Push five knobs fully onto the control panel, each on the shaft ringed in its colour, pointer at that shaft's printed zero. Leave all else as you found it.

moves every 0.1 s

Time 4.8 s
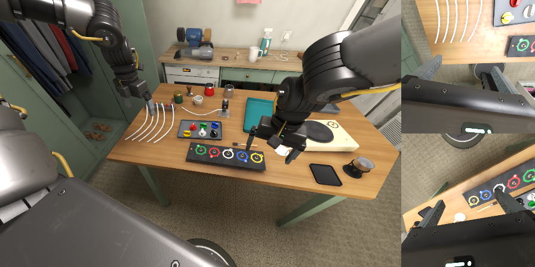C546 R555595318500600500409500541110e585487274 L442589368500600500591500459110e401496325 E524547

hold
R500498500 L500498500
R500494500e500494500 L500494500e500494500
R500488500e500488500 L500488500e500488500
R500481500e500481500 L500481499e500481500
R500477499e500478499 L500476499e500478499
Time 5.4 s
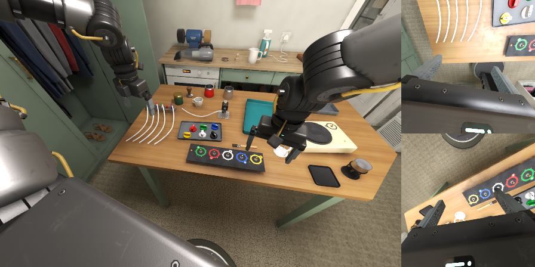C546 R555595318500600500409500541110e585487274 L442589368500600500591500459110e401496325 E524547

R500472500e500475497 L500472499e500475498
R500475499e500476498 L500475500e500476499
R501475500e500476499 L500475500e501476499
R501478500e500477500 L500478500e500477501
R500477500e501477501 L500478500e500477501
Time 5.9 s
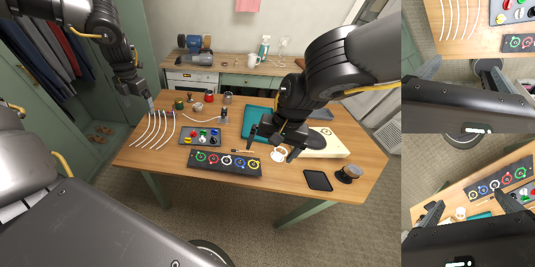C546 R555593318500600500409500541110e585486273 L441587368500600500591500459110e402495324 E524547

R500476500e500476500 L500476500e500476500
R500476500e500476500 L500476500e500476500
R500477499e500477500 L500476499e500477500
R500477499e500477500 L501477499e500478500
R500477500e500477500 L501477500e500477500
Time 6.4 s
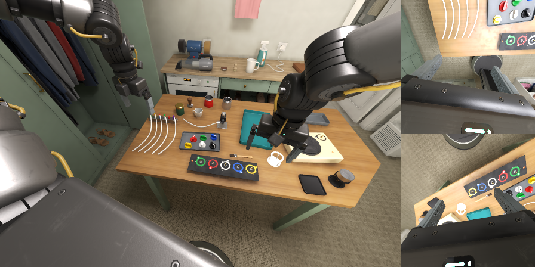C546 R555593318500600500409500541110e585485274 L441588368500600500591500459110e401494325 E524547

R500477500e500477500 L500478500e500477501
R500477500e500477501 L500477500e500477500
R500478500e500477500 L500477500e500477500
R500478500e500478500 L500477500e500477500
R500477499e500477500 L500477500e500477500
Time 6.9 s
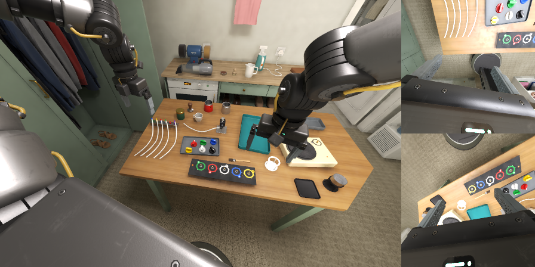C546 R555593318500600500409500541110e585486274 L442588368500600500591500459110e402495325 E524547

R500478499e501478501 L500478500e500478501
R500483500e500480503 L500483500e499480503
R500490500e500487503 L500490499e500487502
hold
hold
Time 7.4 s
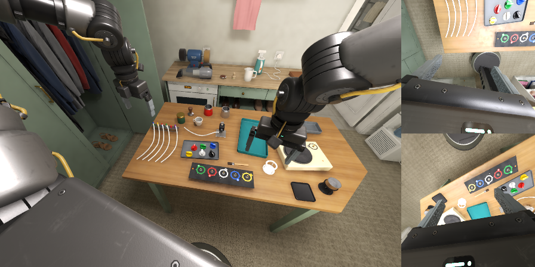C546 R555595318500600500409500541110e585487275 L442590368500600500591500459110e401496326 E524546

hold
hold
hold
L500499500
E513494
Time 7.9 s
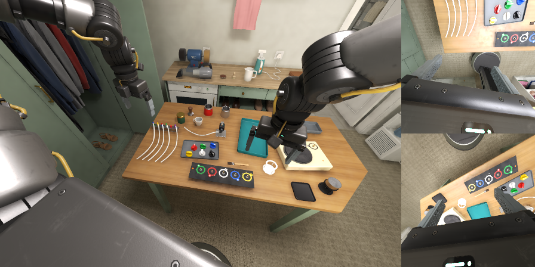C546 R555595318500600500409500541110e585487274 L442589368500600500591500459110e401496325 E524547

E540482
E575467
E607453
E627445
E629443
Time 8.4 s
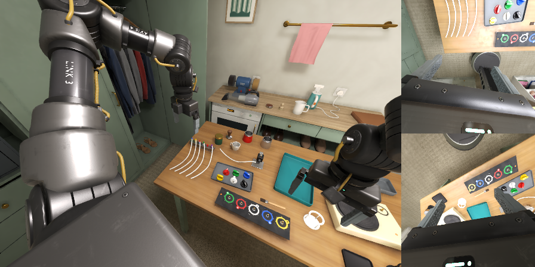C537 R583598290500600500431500572110e595490239 L497593379500600500569500428110e444499354 E546537

E616449
E586462
hold
hold
hold
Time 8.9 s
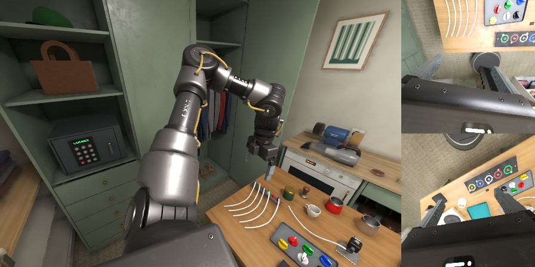C526 R602602249500600500467500595110e590494198 L560597366500600500533500405110e501503366 E571526

hold
hold
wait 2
B500500502
B502500508
B504500519
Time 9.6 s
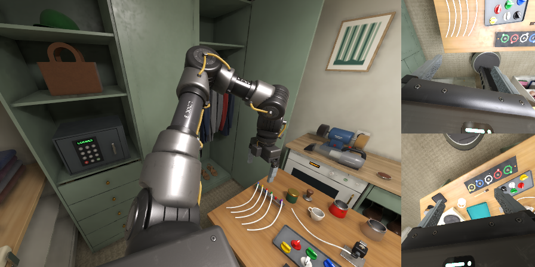C526 R602603249500600500468500595110e590494197 L561597366500600500532500405110e502503366 E571526

B507500532
R500500502 L499501502 B509500543
B511501553
R500500502 B512501562
B514501570
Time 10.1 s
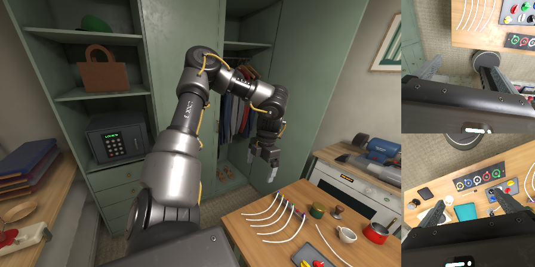C526 R602603249500600500468500595110e590494197 L561597366500600500532500405110e502503366 E571526

R499500501 L498499500 B516501574
B517501579
B517501582
B517501583
B517501581
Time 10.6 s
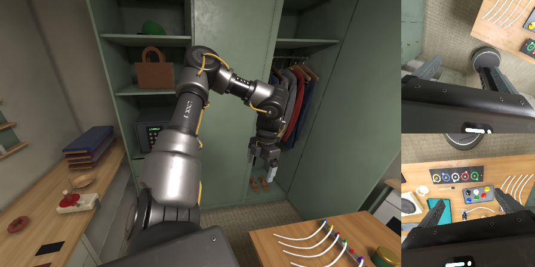C526 R602603249500600500468500595110e591494201 L560597366500600500532500405110e498503366 E571526

L499500500 B516501579
B515501574
B514501568
B513501559
B511501550
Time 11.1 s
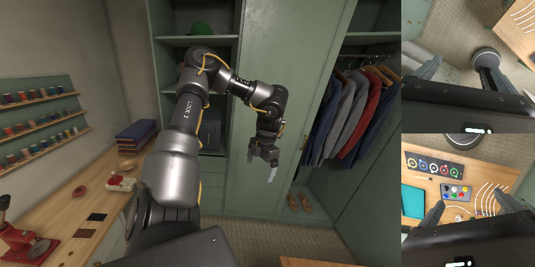C526 R602603249500600500468500595110e590494197 L561597366500600500532500405110e502503366 E571526

L501499499 B508501539
R500499498 L501499498 B506501529
R500499497 B503500516
L501499497
hold
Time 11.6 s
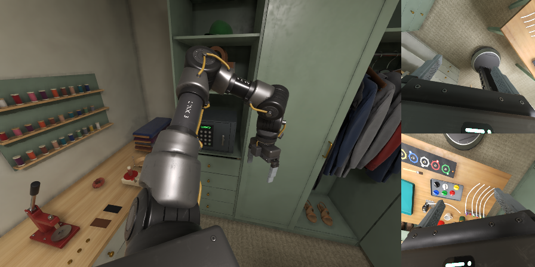C526 R602602248500600500468500595110e590494196 L561597365500600500532500405110e502503365 E571526

R500500498
L500500500
hold
hold
hold
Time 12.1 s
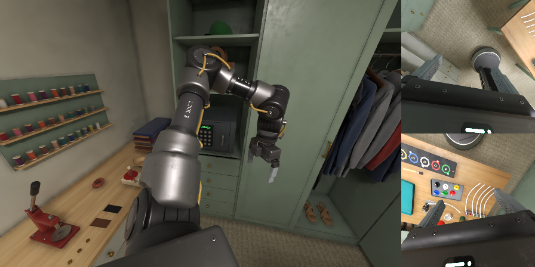C526 R602603248500600500468500595110e590494197 L561597365500600500532500405110e502503366 E571526

hold
hold
E497501
E483505
E460512
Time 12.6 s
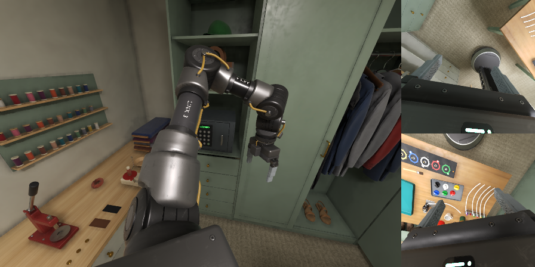C526 R602602250500600500467500594110e591494198 L559597366500600500533500406110e500503366 E571526

E430520
E401528
E374536
E352542
E336547
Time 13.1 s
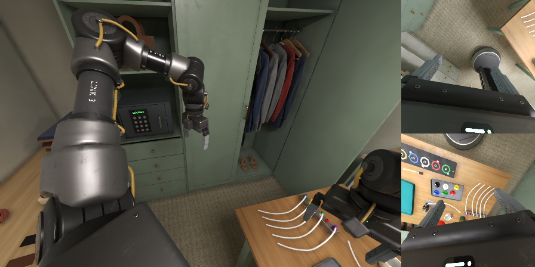C534 R578599297500600500425500566110e594491246 L484594377500600500575500434110e433500348 E541534

E327550
E324550
E329549
E340546
E357541
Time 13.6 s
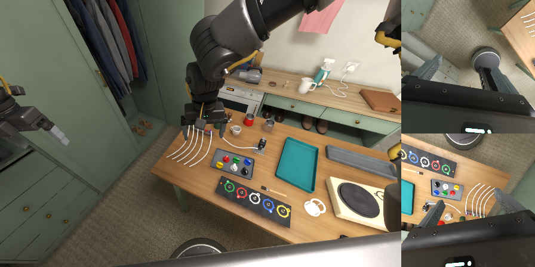C549 R496594333500600500402500482110e546486314 L375588310500600500598500518110e366495252 E490549

E380534
E408526
E439518
hold
hold
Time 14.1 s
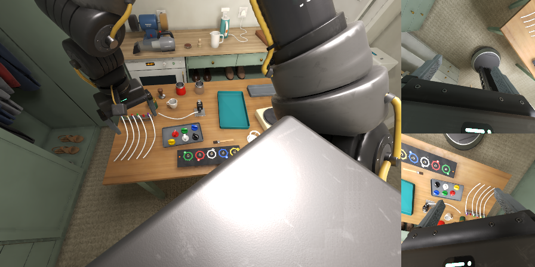C557 R452592322500600500420500440110e504484327 L353586247500600500580500560110e371493191 E463557

hold
hold
hold
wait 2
R508500514500503501460
R517500529500509501460
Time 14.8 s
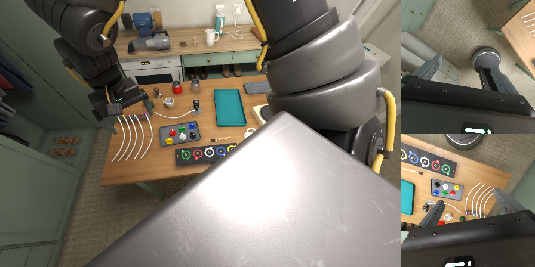C557 R450592322500600500421500439110e503483328 L353586242500600500578500562110e373492187 E462557

R526502544500520503460e535511541
R530506551500529505500e544522553
R531510553500536507460e550530556
R529512551500539507460e549533549
R527515547499540507460e548536544
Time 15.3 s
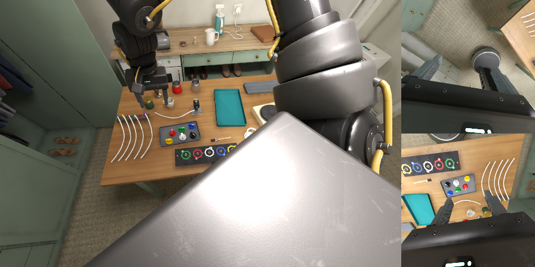C557 R463595345491600502402492482067e523493350 L353586242500600500578500562110e372492187 E462557

R526518545498540507500e547540539
R525523543497539508500e545539532
R524527542496539508500
R523532539495539508500e539540522
R522537537495540509500e538546520
